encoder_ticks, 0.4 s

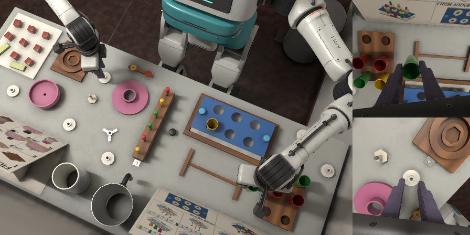R joints 101 62 -112 126 -93 77 -55, 361 -256 71, 0 0 -100, -89 -46 0, 28. L joints 94 51 -87 78 91 -97 40, 536 351 170, 1 1 -100, 22 -98 -1, 34. Torso joints 369. Base. Camera 718 199 1185, -26 -12 -96, -40 92 -1
3198,2757,776,3478,992,2927,1427,28,3123,2623,1060,2934,3080,943,2502,34,369,0,0,2048

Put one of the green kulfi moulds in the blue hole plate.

3196,2757,775,3478,990,2925,1428,28,3135,2682,1071,3192,3126,931,2705,25,370,0,0,2048
